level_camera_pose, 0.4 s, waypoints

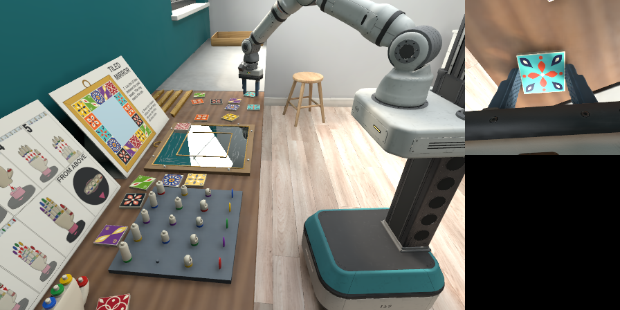R 79 487 1367, 0 100 0, -88 1 47, 55. Base. Camera 502, -1 53 85, 100 3 0
R520622592500600500412501547055 B500500500

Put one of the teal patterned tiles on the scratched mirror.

R519617591500600500413501549047
